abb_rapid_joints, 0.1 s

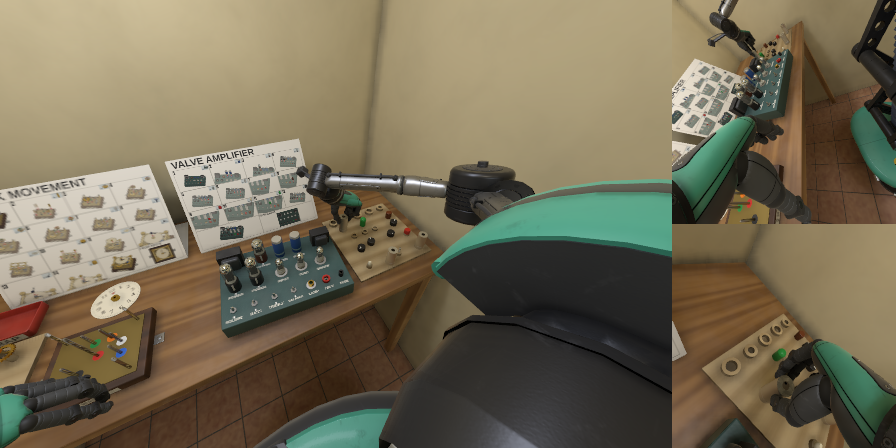R joints 62 55 -75 87 41 -96 117, 500 -406 100, 1 0 -100, 9 -100 0, 20, tips 16 30 123, 24 64 125, 6 65 125, -10 40 60, -21 40 54. L joints 102 93 -118 128 108 -50 -52, 316 243 163, 0 0 -100, -26 97 0, 96, tips 15 12 123, 21 -106 124, 4 -106 125, -13 -107 122, -28 -104 102. Torso joints 384. Base. Head -37 42. Camera 75 -50 588, 58 -45 -68, -60 -80 1
T_ROB_R: MoveAbsJ [62.0,55.4,-75.5,87.1,41.1,-96.3,117.2], vmax, fine, tool0;
T_ROB_R: g_MoveTo 19.6;
T_ROB_R: Set_thumb [15.8,30.1,123.4];
T_ROB_R: Set_index [23.6,64.4,125.2];
T_ROB_R: Set_middle [5.5,64.9,124.7];
T_ROB_R: Set_ring [-9.9,40.0,59.9];
T_ROB_R: Set_little [-21.2,39.5,54.5];
T_ROB_L: MoveAbsJ [101.6,92.6,-117.5,127.7,108.3,-50.3,-52.1], vmax, fine, tool0;
T_ROB_L: g_MoveTo 96.0;
T_ROB_L: Set_thumb [15.1,12.0,123.1];
T_ROB_L: Set_index [21.1,-105.7,124.2];
T_ROB_L: Set_middle [4.0,-106.2,125.3];
T_ROB_L: Set_ring [-12.5,-106.9,121.5];
T_ROB_L: Set_little [-28.1,-104.4,102.2];
Set_torso [383.6];
Set_base [0.0,0.0,0.0];
Set_head [-36.9,42.0];

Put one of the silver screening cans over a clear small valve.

T_ROB_R: MoveAbsJ [64.7,57.3,-73.3,93.0,42.4,-101.2,114.8], vmax, fine, tool0;
T_ROB_R: g_MoveTo 4.9;
T_ROB_R: Set_thumb [18.8,61.1,110.4];
T_ROB_R: Set_index [21.6,48.4,119.2];
T_ROB_R: Set_middle [5.5,48.9,117.7];
T_ROB_R: Set_ring [-9.9,41.0,56.9];
T_ROB_R: Set_little [-20.9,39.8,53.1];
T_ROB_L: MoveAbsJ [101.5,92.6,-117.5,127.7,108.4,-50.3,-52.2], vmax, fine, tool0;
